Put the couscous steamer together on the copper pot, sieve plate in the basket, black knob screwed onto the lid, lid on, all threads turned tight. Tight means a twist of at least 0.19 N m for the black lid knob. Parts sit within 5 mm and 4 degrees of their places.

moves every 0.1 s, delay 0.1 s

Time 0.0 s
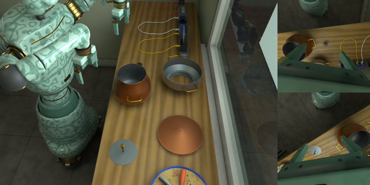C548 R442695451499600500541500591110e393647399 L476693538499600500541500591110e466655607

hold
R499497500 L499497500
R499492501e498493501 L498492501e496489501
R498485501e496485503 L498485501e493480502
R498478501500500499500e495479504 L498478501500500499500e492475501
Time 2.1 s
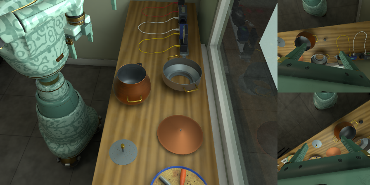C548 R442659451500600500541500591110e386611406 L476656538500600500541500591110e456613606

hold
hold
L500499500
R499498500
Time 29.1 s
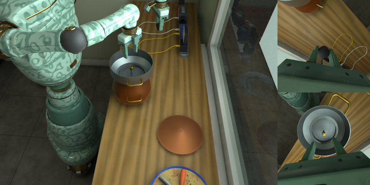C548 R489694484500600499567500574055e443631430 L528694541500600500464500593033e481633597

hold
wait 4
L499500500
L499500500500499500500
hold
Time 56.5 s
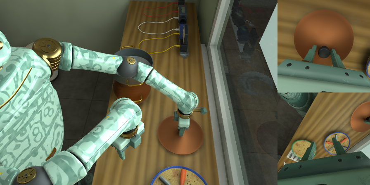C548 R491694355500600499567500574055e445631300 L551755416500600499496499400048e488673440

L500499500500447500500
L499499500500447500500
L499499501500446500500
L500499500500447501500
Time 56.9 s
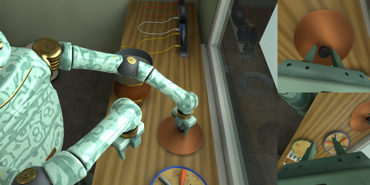C548 R491694355500600499567500574055e445631300 L551755416500600500570500429048e489672440

L500499500500447501500e502496495
L499499499500447500500
L499499500500446500500
L499499501500447501500
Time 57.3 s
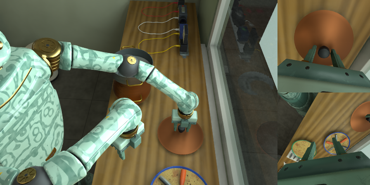C548 R491694355500600499567500574055e445631300 L551755416500600500600500502048e489670440

L500499500500447501500
L500499500500446500500e502496497
L499499500500447500500
L499498499500446500500
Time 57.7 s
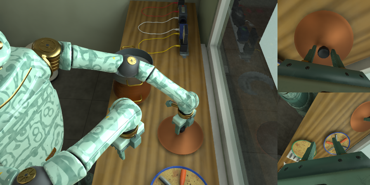C548 R491694355500600499567500574055e445631300 L551755416499600500567501574048e489670439

L499499500500447501500
L500499500500448501500
L499500500500447500500e502495500
L499499500500447500500
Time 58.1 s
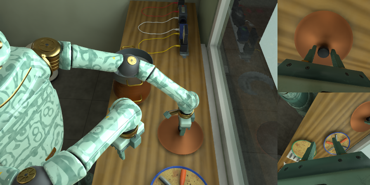C548 R491694355500600499567500574055e445631300 L551755416498600500492500600048e490669438

L500498500500447500500
L500499500500448500500
L500499500500448500500
L500499500500446500500e501494500
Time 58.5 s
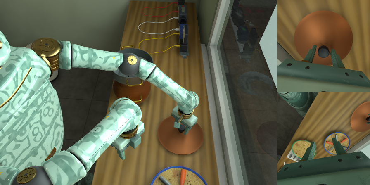C548 R491694355500600499567500574055e445631300 L551755416499600499422500563048e490667438

L499499500500447500500
L499499500500447500500
L500499500500451500500
L500499500500469500500
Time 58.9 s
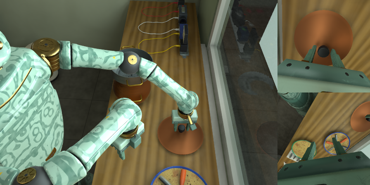C548 R491694355500600499567500574055e445631300 L551754416500600499401499486048e491665438

hold
hold
L499500501500500500460
L499500501500500500460
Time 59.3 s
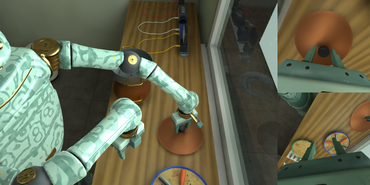C548 R491694355500600499567500574055e445631300 L551754416500600499408499460048e491665438

L499500500500500500464
hold
L499500500500504500500
L500500500500523500500
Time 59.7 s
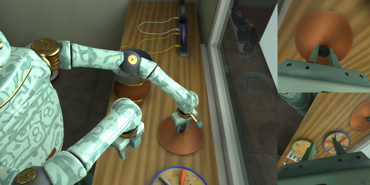C548 R491694355500600499567500574055e445631300 L551754416500600499409499459032e491665438

L500501500500543500500e499503498
L499502500500551500500
L499503500500553500500
L499504500500553500500
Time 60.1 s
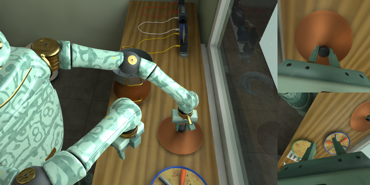C548 R491694355500600499567500574055e445631300 L551754416499600499401499513032e491666438

L499504500500553500500
L499505500500554500500e498504499
L499505501500554500500e499503499
L499505501500554500500e498504500
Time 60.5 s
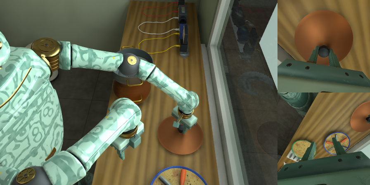C548 R491694355500600499567500574055e445631300 L551754416499600500441500581032e490668438

L499505501500553500500e498505500
L499505501499554500500e498505500
L499505501499554500500e498505500
L499505500500553500500e498505501
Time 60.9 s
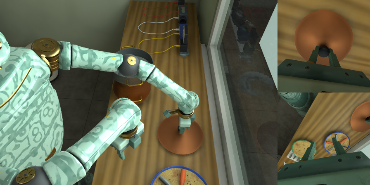C548 R491694355500600499567500574055e445631300 L551754416499600500519500598032e490669438

L499505500499553500500e499505501
L499505500499554500500e498504501
L499505500500555500500
L499505500500554500500
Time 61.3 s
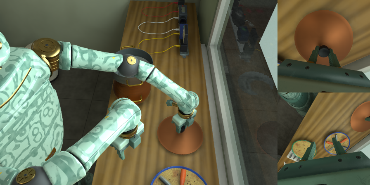C548 R491694355500600499567500574055e445631300 L551754416499600500584501554032e489670439

L499505500500553500500
L499505500500553500500
L499505500500554500500
L499505500500554500500e499502500
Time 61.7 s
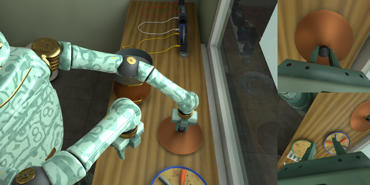C548 R491694355500600499567500574055e445631300 L551754416499600500597501476032e489671439

L499505500500553500500e499501500
L500505500500553500500e498503499
L500505500500553500500e497505499
L499505500500554500500e498505501
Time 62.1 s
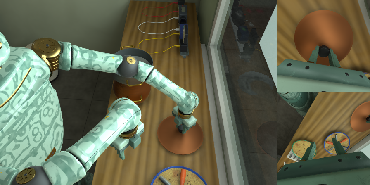C548 R491694355500600499567500574055e445631300 L551754416500600500549500413032e489671439

L499505500499555500500e498504501
L499505500499554500500e498504500
L499505500499550500500e498504499
L499505500499531500500
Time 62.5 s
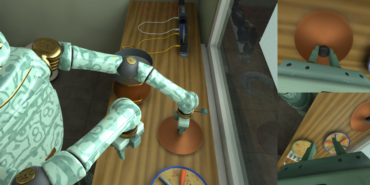C548 R491694355500600499567500574055e445631300 L551754416500600500470500405032e488672440

L499505500499511500500
hold
hold
L499505500500500500516
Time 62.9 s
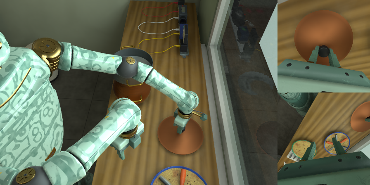C548 R491694355500600499567500574055e445631300 L551754416500600500445500417032e488673440

hold
hold
hold
L499499499499496500500
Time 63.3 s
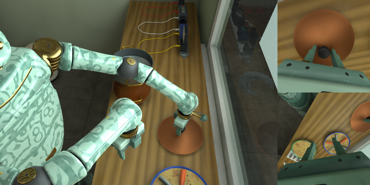C548 R491694355500600499567500574055e445631300 L551756416500600500445500417048e488673440

L499499500499478500500
L500499500500459500500
L500499500500451500500
L499499500500449500500
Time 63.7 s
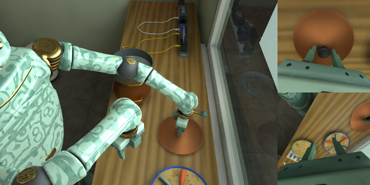C548 R491694355500600499567500574055e445631300 L551756416500600499474499403048e488673440

L499499500500449501500e502496498
L500499500500448501500
L500498500500449500500
L499499500500449500500
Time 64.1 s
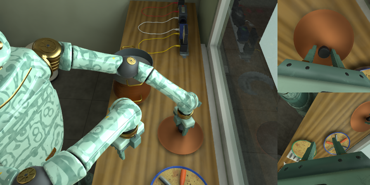C548 R491694355500600499567500574055e445631300 L551756416500600500549500413048e489672439

L499499501500449500500
L499499500500448501500e502496496
L500499500500449501500
L500498500500449500500
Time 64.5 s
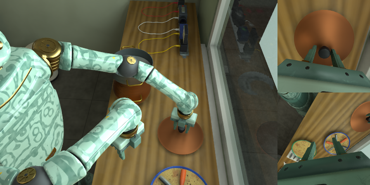C548 R491694355500600499567500574055e445631300 L551756416499600500596501473048e489671439

L499499500500449500500
L499499500500449501500
L499499500500449501500
L499499500500449500500e503495499
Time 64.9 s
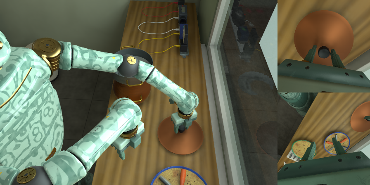C548 R491694355500600499567500574055e445631300 L551755416499600500588501548048e489671439

L500499500500449500500
L500498500500449500500
L499499500500449501500
L500499500500449500500
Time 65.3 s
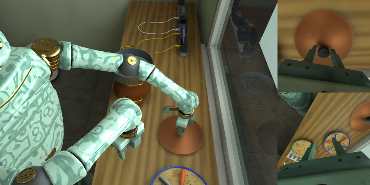C548 R491694355500600499567500574055e445631300 L551755416499600500528501596048e490669439

L499499499500449500500
L499499500500449500500e502495499
L500499500500449500500
L500499500500453500500
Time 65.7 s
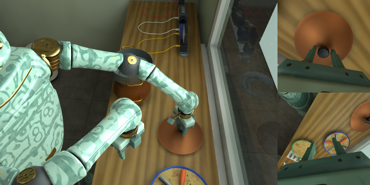C548 R491694355500600499567500574055e445631300 L551755416499600499452500588048e490668438

L500499500499470500500
hold
L499499500500499500500
L499499500500500500460
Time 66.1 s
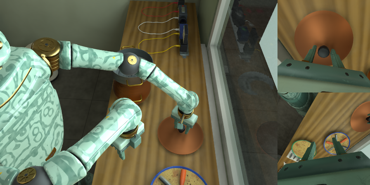C548 R491694355500600499567500574055e445631300 L551755416499600499418500558048e490667438

L500499500500501500460
L500500500500501500460
L499500500500500500490
L499500500500501500490
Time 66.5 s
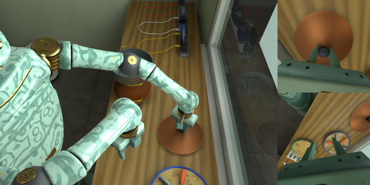C548 R491694355500600499567500574055e445631300 L551755416499600499419500558033e490667438

L499503500500508500490
L499506500500517500500
L499508500500532500500
L499509500500545500500
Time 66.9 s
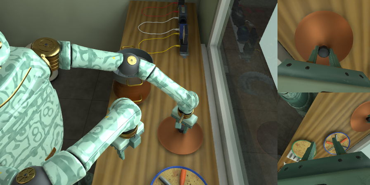C548 R491694355500600499567500574055e445631300 L551755416499600499427500568033e490668438

L499510501500552500500
L499511501500552500500e498505496
L499511501500552499500
L499511501500553499500
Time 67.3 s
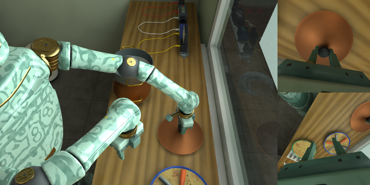C548 R491694355500600500567500574055e445631300 L551755416499600499490501600033e490669437

L499511500500553500500
L499511500500553500500
L498511501500553500500
L498511501500553500500
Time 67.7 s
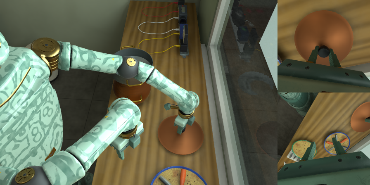C548 R491694355500600499567500574055e445631300 L551755416499600500564501577033e489670437

L498511501500553499500e500505501
L498511501500554499500e500504501
L498511501500554499500
L499511501501554500500
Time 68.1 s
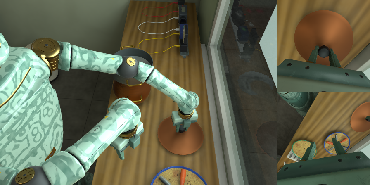C548 R491694355500600500567500574055e445631300 L551755416499600500600501508033e489671438

L499511502501554500500
L498511502500552500500
L498511502500553500500
L498511501500550500500e498504500
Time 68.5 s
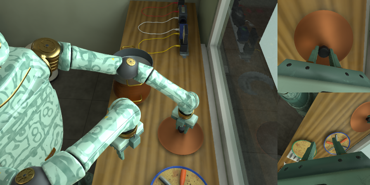C548 R491694355500600500567500574055e445631300 L551755416500600500576500434033e489672438

L498511501500531500500e498503499
L498511501500511500500
hold
hold
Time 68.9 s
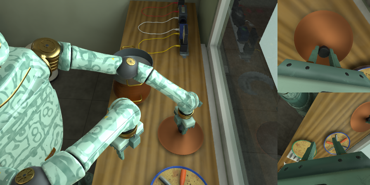C548 R491694355500600500567500574055e445631300 L551755416500600500538500407033e489672438

L498511501500509500500
L497510502500519500500
L497510502500534500500
L498510502500548501500
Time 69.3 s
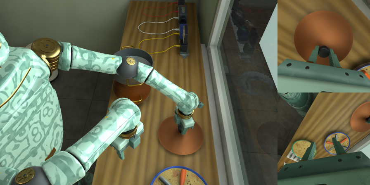C548 R491694355500600500567500574055e445631300 L551755416501600500525500403033e488672439

L498510500500554501500
L498510500500551500500
L498510501500531500500
hold
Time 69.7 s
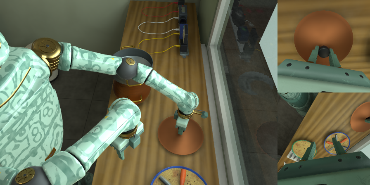C548 R491694355500600500567500574055e445631300 L551755416501600499453499412033e488674439

hold
hold
L497504502e501498503
L497496502
